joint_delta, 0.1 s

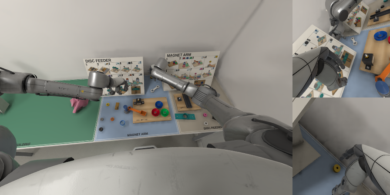R joints 45 25 -51 74 25 -59 44, 767 -123 50, 0 0 -100, 99 17 0, 93, tips 10 1 134, 25 102 136, 6 119 131, -11 44 71. L joints 69 61 -101 124 24 -41 69, 551 124 133, 1 2 -100, -74 67 1, 24, tips 16 -32 133, 25 -73 135, 7 -72 135, -11 -44 70. Torso joints 808. Base. Head -5 57. Camera 126 -6 693, 54 -5 -84, -9 -100 0

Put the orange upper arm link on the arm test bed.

R501500500498503499498504t499498500i500502500m499499502r500500500 L469451520549446376585505t499504501i500499501m500498501r500500501 B500500500
